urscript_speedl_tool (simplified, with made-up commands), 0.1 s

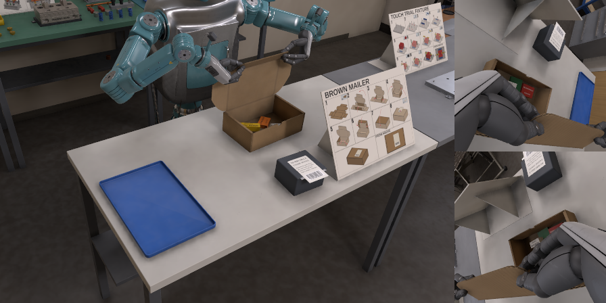R 81 631 1312, 70 10 70, 36 80 -47, 0, tips 15 38 124, 22 49 125, 3 52 125. L 246 632 1437, -87 10 -47, -36 -80 49, 0, tips 15 -38 124, 20 -50 125, 5 -52 124. Base. Camera 905, 4 60 80, 100 -6 0

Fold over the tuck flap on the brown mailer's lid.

right: speedl(in_tool([-0.002, 0.040, -0.002, 0.11, -0.01, 0.69]), a=5)
right: rq_move(255)
right: set_thumb([0.000, 0.000, 0.000])
right: set_index([0.000, 0.000, 0.000])
right: set_middle([0.000, 0.000, 0.000])
left: speedl(in_tool([0.000, -0.035, -0.001, -0.10, 0.02, -0.73]), a=5)
left: rq_move(255)
left: set_thumb([0.000, 0.000, 0.000])
left: set_index([0.000, 0.000, 0.000])
left: set_middle([0.000, 0.000, 0.000])
set_base([0.000, 0.000, 0.00])
